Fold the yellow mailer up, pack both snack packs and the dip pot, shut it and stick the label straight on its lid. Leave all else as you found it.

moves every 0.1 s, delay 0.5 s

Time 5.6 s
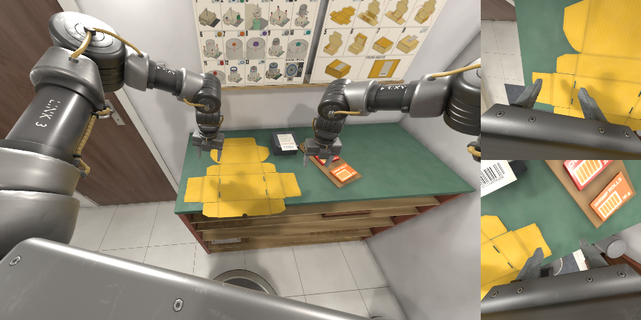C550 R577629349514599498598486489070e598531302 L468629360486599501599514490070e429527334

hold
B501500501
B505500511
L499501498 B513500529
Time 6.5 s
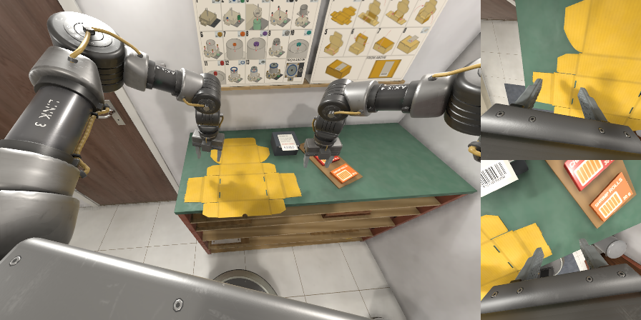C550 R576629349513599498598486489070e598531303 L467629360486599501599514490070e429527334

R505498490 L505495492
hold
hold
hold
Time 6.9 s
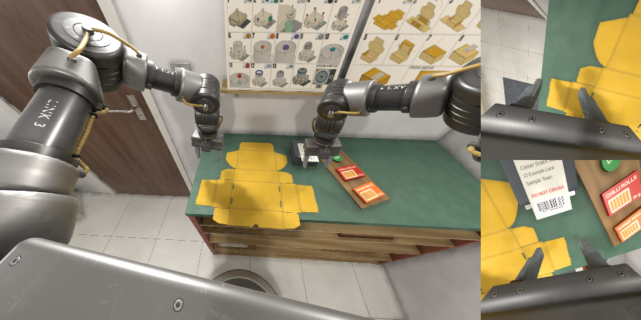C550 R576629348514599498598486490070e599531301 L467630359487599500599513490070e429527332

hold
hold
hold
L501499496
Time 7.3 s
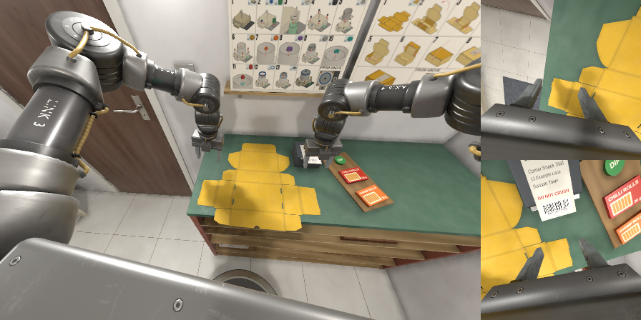C550 R576628349513599499599487489070e598531304 L467628360486599501599514490070e428527335

hold
hold
L499501500
hold
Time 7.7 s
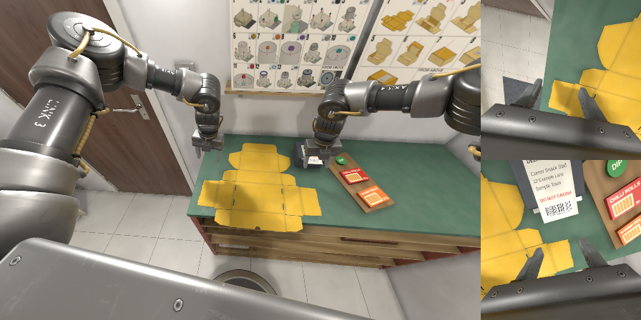C550 R577629348514599498598486489070e599531301 L467629359486599501599514490070e429527333

L500499497
hold
hold
R499515499 L499515499
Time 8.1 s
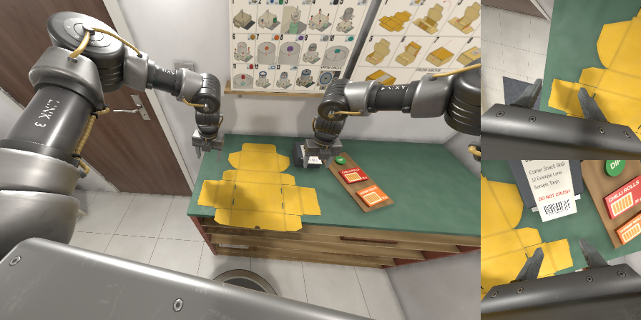C550 R577629348514599498598486489070e599531302 L467629360486599501599514490070e429527334

R499537499 L499537499e506539510
R500556499 L499556499
R499561501 L499562500501500500500
R498552500 L500553499
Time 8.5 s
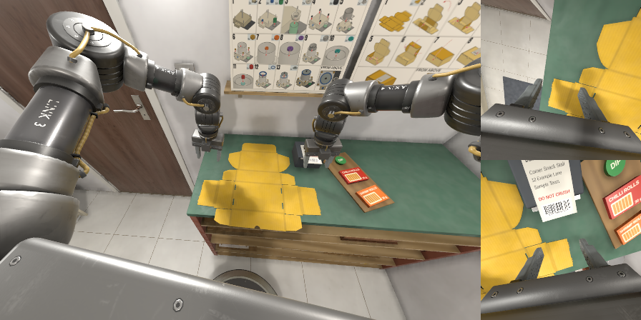C550 R576629348514599498598486489070e598531303 L467629360486599501599514490070e429527334

R497535498501499500500 L502536497
R496518498 L503518497
R495507497 L505507497
R495502498 L505502498
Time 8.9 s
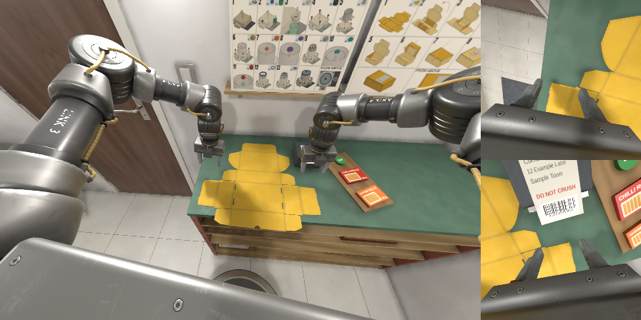C550 R576640349514599498598486489070e597539305 L467640360486599501599514490070e429538337

R494500499 L506500498
R495497499500500497500 L505497498500500503500
R496491499499500492500 L505491498501500507500
R496486499499500489500 L505486498501500511500
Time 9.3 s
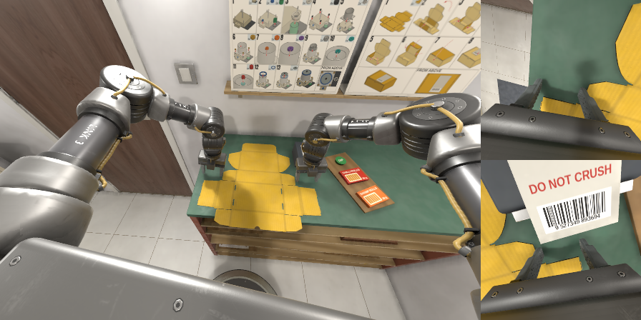C550 R575656349514599498599486490070e595550306 L468656360486599502599514490070e432549337

R494484498499500488500 L506484498501500512500
R493484498499500488500 L506484497501500512500e543495496
R492485498499500488500 L507484497501500512500e545494494
R491485499499500488500 L509485497501500512500e545495492
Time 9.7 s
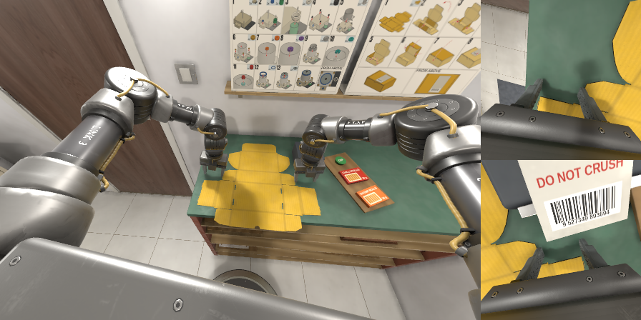C550 R574656349515599499598485490069e593551307 L469656360485599502598515490069e434550338

R490486498499500488500 L509486497501500512500
R494487498499500491500 L505487498501500509500
R503489498 L497488499
R507492497 L493492499
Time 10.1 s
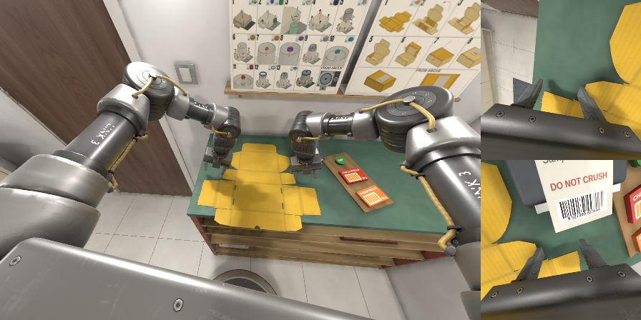C550 R573651349531595497594468490068e582548310 L470651360469595503594531491069e447547337

L493495499
hold
hold
hold
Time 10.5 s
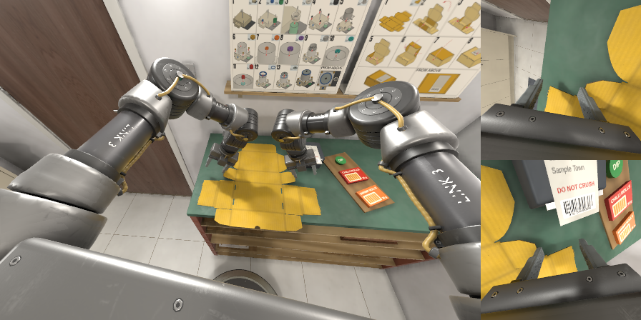C550 R571645350546588495588453491069e569547312 L472645359454589504588547491069e461544334

R504509498501500508500 L496510498500500492500
R507518498502500516500 L493518498499500484500
R509524498502501520500 L492523499498500480500
R505525499502500521500 L495524499498500479500e446518506
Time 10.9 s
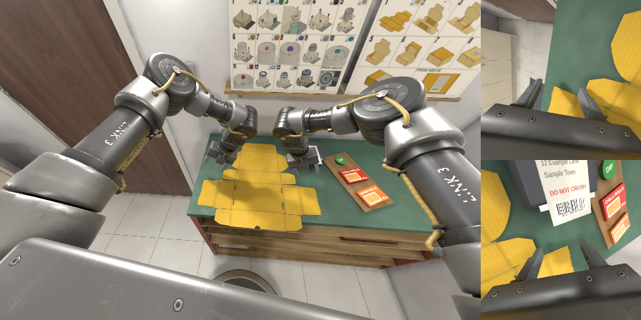C550 R573643349547588495588453491070e571545311 L470643360454588505588547491070e459542334

R503525499502500521500 L497525498498500478500e444526503
R501523498502500521500 L498524498499499479500e447529500
R496515498502500514500 L502516498499500486500e473519499
R492506498 L507506498e496510501
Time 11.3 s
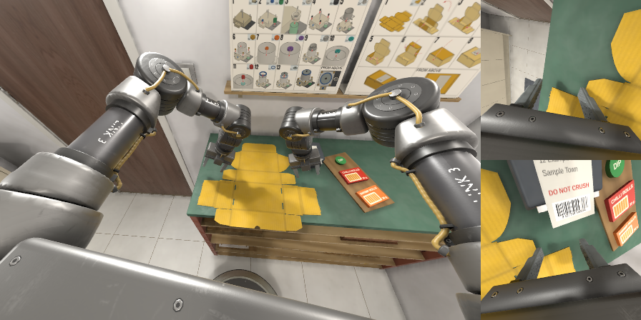C550 R574646349538592496592462491070e578545311 L469646360462593504592538491070e451542336

R491494499 L509494498e509501501
R493487499 L508487497e510495501
R490482499 L509482497
R488482499 L511482497
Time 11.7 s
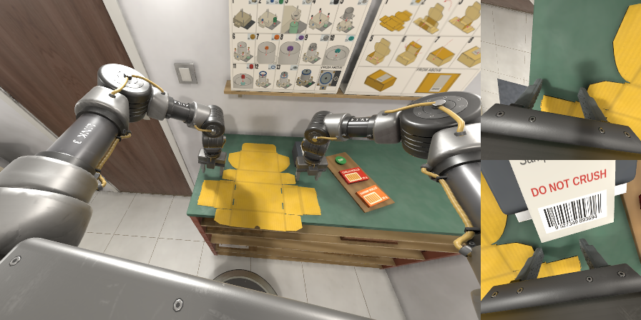C550 R576655350511599499599489490070e597550306 L468655360489599501599511490070e429549337

R486483499 L514483497
R484485499 L516484497
R481487500 L519486497
R479489500 L521489496
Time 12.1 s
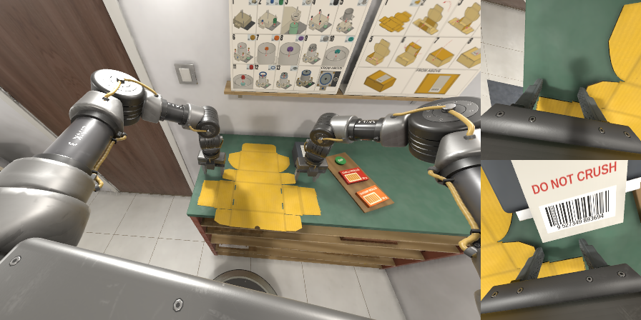C550 R574655350506600500599494490069e599550305 L470655360494600501599506490069e426550337

R476493500 L523493496
R475495501 L524495496
R475498500 L524498496
R476502500 L524502496
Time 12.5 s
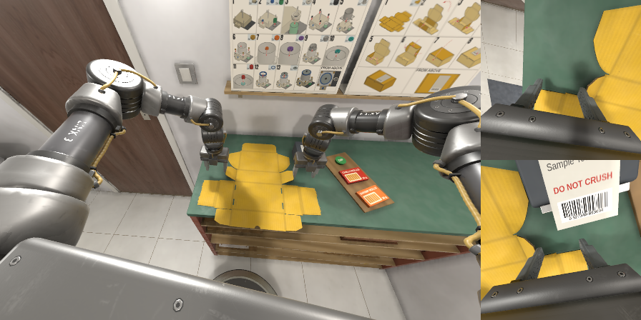C550 R569647350506600500599494490069e597546306 L474648360495600501599505490069e429545337

R477507500 L523507496
R477511500 L522511496
R479516500 L520516496
R482520499 L518520497
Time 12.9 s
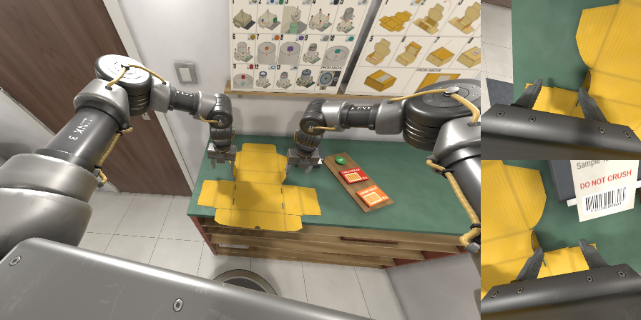C550 R561644351506600500599494490070e591544307 L482644358495600501599505490070e435543337

R487523499 L513523497
R491523498 L508523497
R496516498 L504516498
R499504498 L500504499
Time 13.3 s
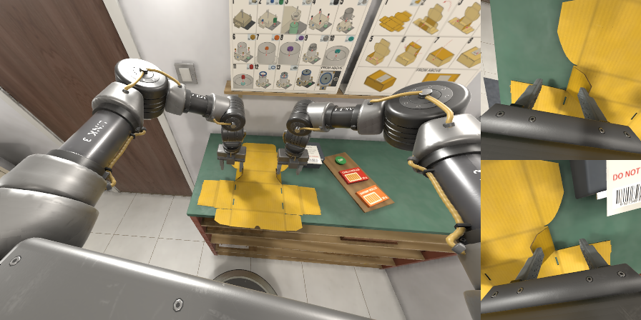C550 R552646352506600500599494490070e584546310 L492646358495600501599505490070e444546337

R505490498 L494490499
R512477497 L487477500
R524470496 L476470501e481476501
R532474492 L468474498
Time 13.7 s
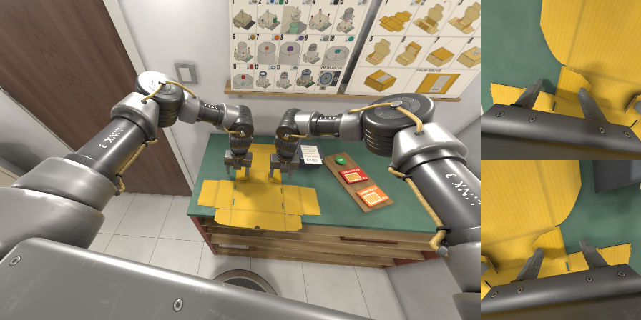C550 R546654352506600500599494490070e578553311 L497654357495600501599505490070e451552337

R539485481499500499500 L459485488500499501500
R541495468499500498500 L455495476500500502500
R534502455499500497500e537494487 L458502462500500503500
R524503446500500497500 L466504451500500503500
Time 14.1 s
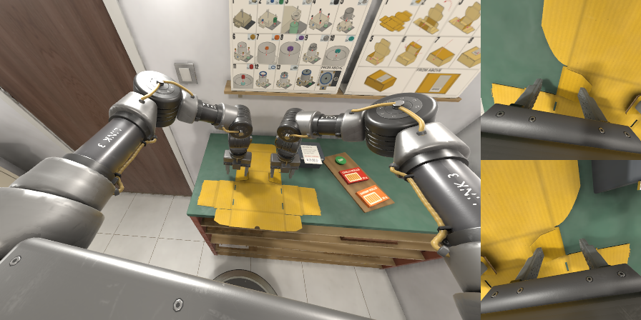C550 R547651352506600500599495490070e580551310 L495651357495600501599505490070e448550336

R515503441500500497500 L474504444500500503500
R511504439 L479504442500500503500
R509506440499500498500 L482505442500500503500e498504501
R508509442499501498500 L483508444500500503500
